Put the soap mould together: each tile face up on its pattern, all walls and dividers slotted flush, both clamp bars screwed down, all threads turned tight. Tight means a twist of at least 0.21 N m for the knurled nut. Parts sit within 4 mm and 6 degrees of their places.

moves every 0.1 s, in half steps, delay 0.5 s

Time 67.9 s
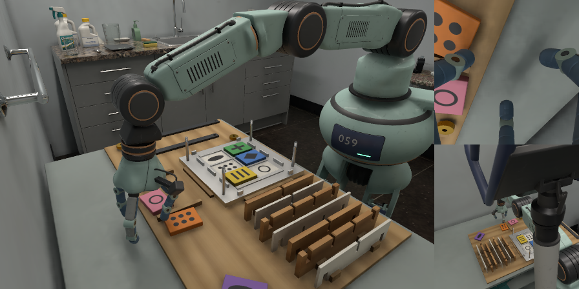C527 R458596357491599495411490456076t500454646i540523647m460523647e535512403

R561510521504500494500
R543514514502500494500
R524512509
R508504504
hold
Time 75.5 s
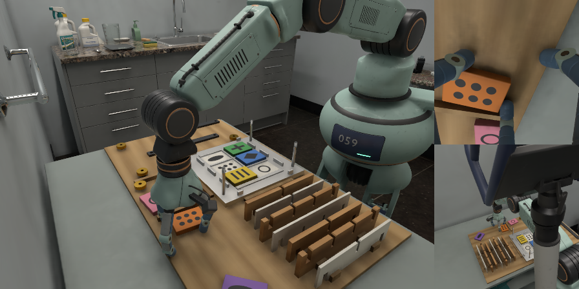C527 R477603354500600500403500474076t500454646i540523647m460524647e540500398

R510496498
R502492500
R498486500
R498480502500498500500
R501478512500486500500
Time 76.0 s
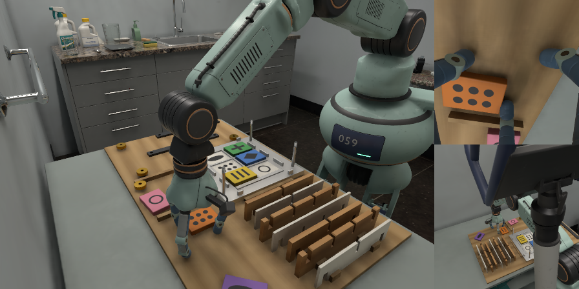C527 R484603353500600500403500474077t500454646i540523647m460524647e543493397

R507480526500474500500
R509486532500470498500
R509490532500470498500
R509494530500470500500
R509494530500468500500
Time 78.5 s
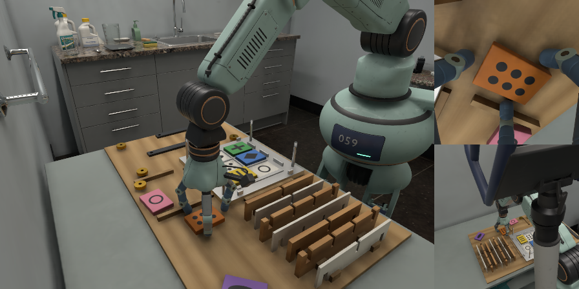C527 R489602366500600500417500444076t500454646i540523647m460523647e544483402

Rt500505500i496498500m505497500
Ri495498500
Rt500504500i495498500m505498500
Rt500504500i495498500m505497500
Rt500501500i500500499m501500500
Rt500503500i495497499m505497499
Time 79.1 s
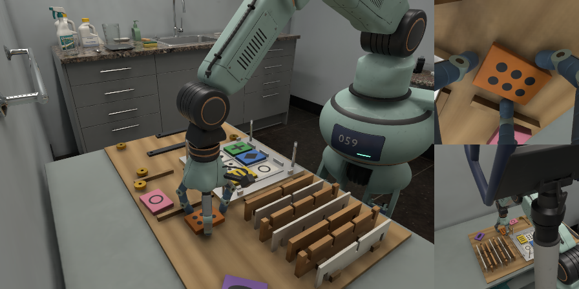C527 R489603366500600500417500444067t500459646i536521647m464521647e544483402

Rt500506498i491495497m509495497
Rt500508498i488494497m511494496
Rt500507498i489494497
R500490500m510495497
R500474500
R500454504m510495498
R502438508
R505426516500498498500
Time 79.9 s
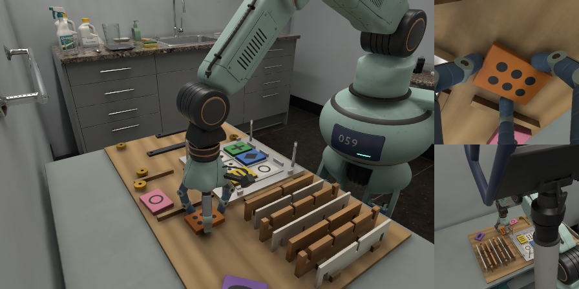C527 R489603366500600500417500444058t500464646i533519646m468518646e544483402

R509418530500498496500
R514422551498500496500
R517436569498500494500
R520456581498500492500
R524476591498500492500
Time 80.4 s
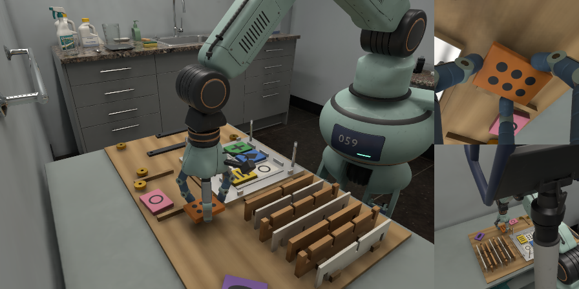C527 R489593367500600499417500444058t500464646i533518646m468518646e546476404

R526496595496500492500
R524512595496500492500
R522526591498502492500
R520538583498502492500
R519544569498502494500i489496498
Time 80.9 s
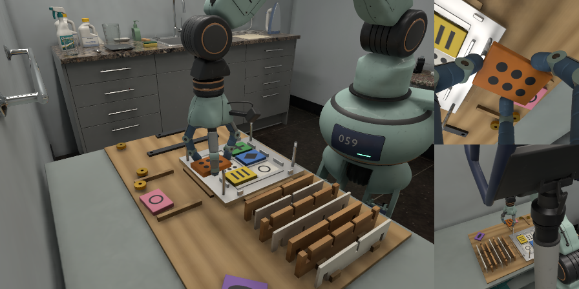C527 R494575382504600498418502443058t500464646i533518646m468518646e552460415

R515548557500502496500
R510544537500502496500
R505540520
R502528510
R502512504
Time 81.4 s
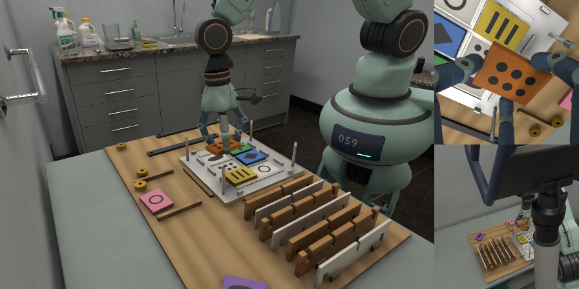C527 R501579407511599494418506444058t500464646i533518646m468518646e552455427

hold
hold
hold
R498514500498500502500i490495497m511496497
R498526500
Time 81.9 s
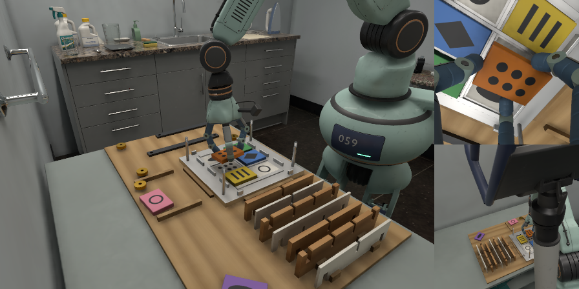C527 R503591416514599493417508445058t500464646i532519647m467518647e546459430

R500526500498500502500
R500518500
R502512500
R500508500
hold
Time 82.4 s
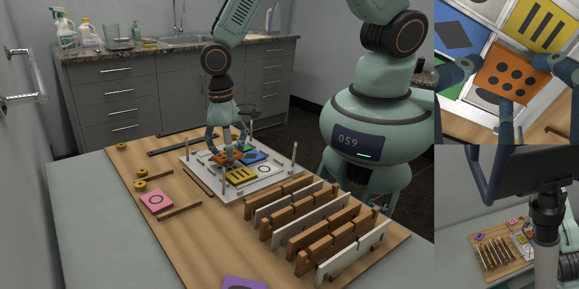C527 R503593416513599493417507445058t500464646i532519646m467518646e546460430

R498500502
R500500502
hold
hold
hold
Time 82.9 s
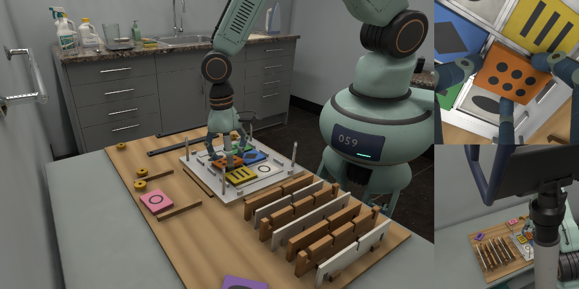C527 R503597416512599492417506445058t500464646i533519646m468519646e543463429

Rt500503499i494498499m505498499
Rt500499500i499500500m501500500
Rt500498500i502501500m498501500
Rt500496500i504502500m497502500
Rt500491500i507504500m493504500
Rm493504500
Ri504502500m495503500
Ri501501500m498501500
R498490498500498500500
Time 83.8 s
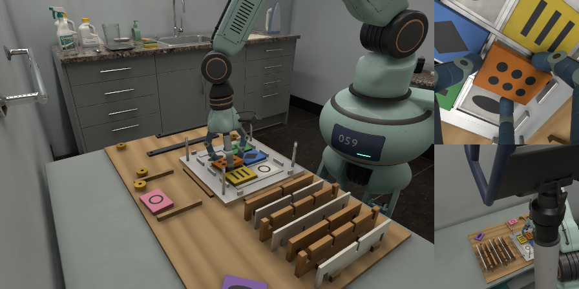C527 R503597417512599492417506445060t500463646i534519647m467519647e543463429

R496470498500496500500
R483460487500482500500
R463460470502460502500
R446468456502442504500
R436480447502430506500
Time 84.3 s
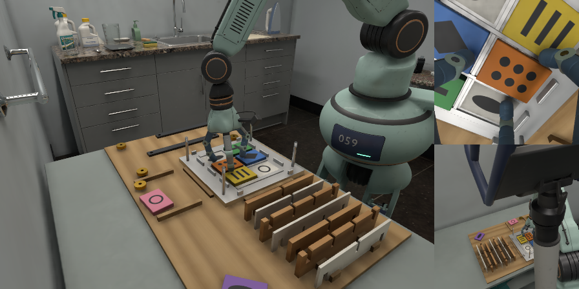C527 R503597417512599492417506445076t500454646i540523647m460523647e543463429

R432490445500426506500
R430496445500426508500
R430500445498424508500
R431504443498424508500
R431510443496426508500
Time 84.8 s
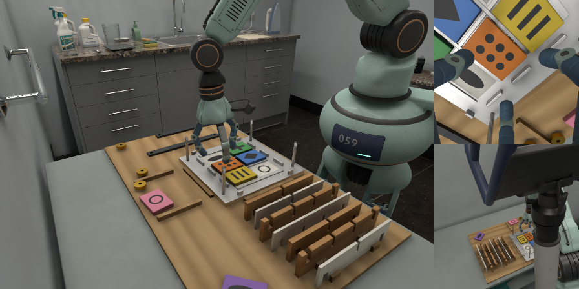C527 R495588411512599496435505424076t500454646i540523647m460523647e545462427

R432514447494428506500
R438516451496432506500
R444520457496442506500
R457522468496456504500
R471526479496470502500
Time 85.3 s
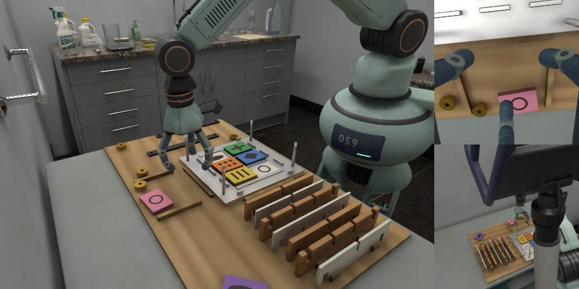C527 R476587396506600503502503400076t500454646i540523647m460523647e539475419

R483520487496482502500
R492510494
hold
hold
R500510500
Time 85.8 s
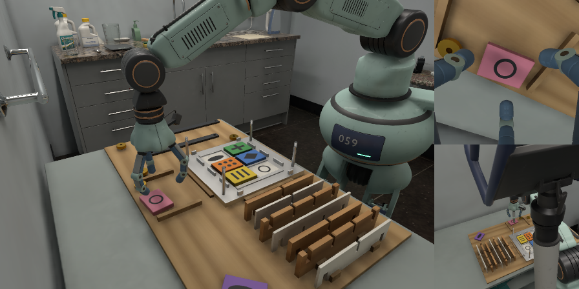C527 R460591384501600502556501417076t500454646i540523647m460523647e533494414

R500522500
R500528500502500500500
R500526502
R500522502
R498518500
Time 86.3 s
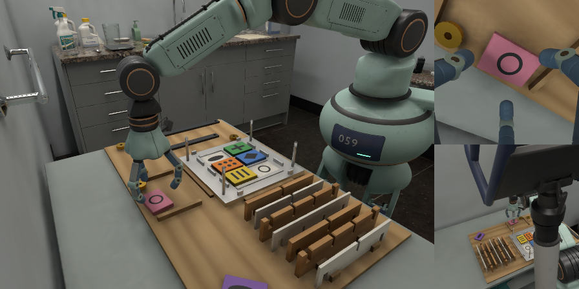C527 R458594382500600500563500422076t500454646i540523647m460523647e532498413

R500514500
R500510500
hold
hold
hold
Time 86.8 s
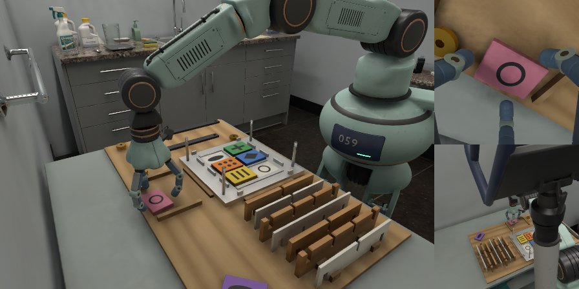C527 R458600382500600501563501422076t500454646i540523647m460523647e531503413

Rt500505500i496497500m504498500
hold
Ri496498500m504498500
Rt500504500i495498500m504498500
Rt500504500i495498500m504498500
Rt500504500i495497500m504497500
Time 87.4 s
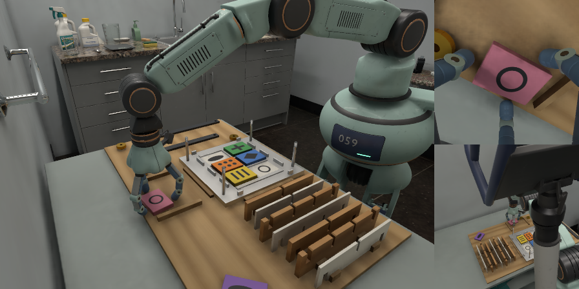C527 R458602382500600501563501422076t500454646i540523647m460523647e531504413

Rt500504500i495497500m504497500
Rt500501501i500500499m501500500
Rt500503500i495498499m505498499
Rt500506498i491495497m509496497
Rt500508498i489494497m511494497
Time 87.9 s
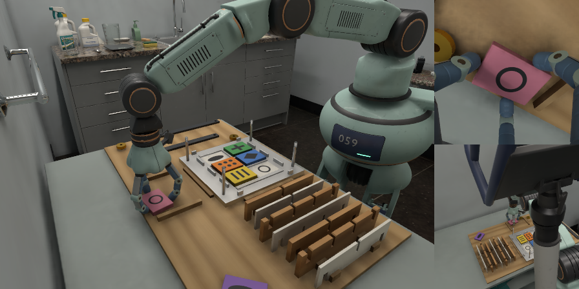C527 R458602382500600501563501422062t500461646i533520647m465520647e531504413

Rt500507498
R500490500
R502472500
R506452502500504500500
R516434507500510502500
R531424513500520502500
R553422524500536502500
R573432533500550504500
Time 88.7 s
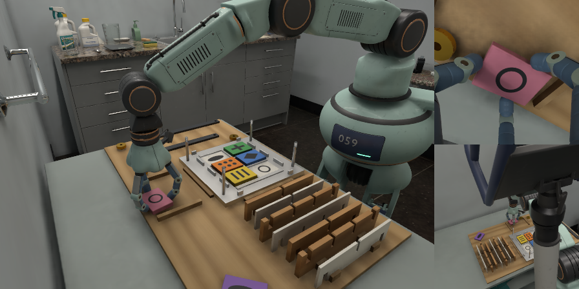C527 R458601382500600501563501422058t500464646i532518646m467519646e531504413

R588450538502558504500
R598466542502566504500
R600480545504568504500
R600492545504568504500
R602502545504570504500
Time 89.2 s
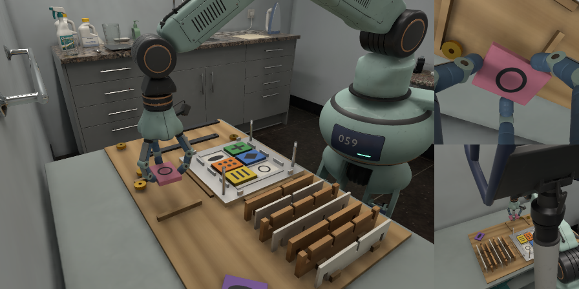C527 R467582386497600500545501411058t500464646i532518646m467519646e537482415

R602510545506570502500
R602516545506570500500
R596524542506568502500
R588530540506564502500
R579534534506556500500
